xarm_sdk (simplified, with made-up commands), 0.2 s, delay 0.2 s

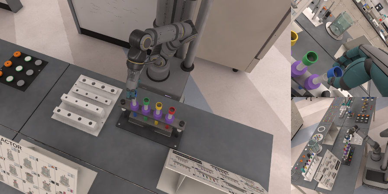R 447 14 281, 0 0 -100, 100 2 0, 20, tips 13 22 105, 20 54 105, 6 55 105. Base. Camera 830 205 990, -47 -17 -86, -38 93 2
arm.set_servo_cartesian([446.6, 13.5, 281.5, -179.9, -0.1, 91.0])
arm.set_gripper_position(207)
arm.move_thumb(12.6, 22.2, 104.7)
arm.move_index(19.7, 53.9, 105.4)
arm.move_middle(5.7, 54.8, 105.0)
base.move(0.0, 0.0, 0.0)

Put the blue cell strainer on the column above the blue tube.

arm.set_servo_cartesian([446.6, 14.4, 275.1, -180.4, -1.0, 91.0])
arm.set_gripper_position(48)
arm.move_thumb(13.8, 28.5, 103.4)
arm.move_index(19.3, 49.8, 104.5)
arm.move_middle(5.7, 52.0, 104.2)
base.move(0.0, 0.1, 0.0)
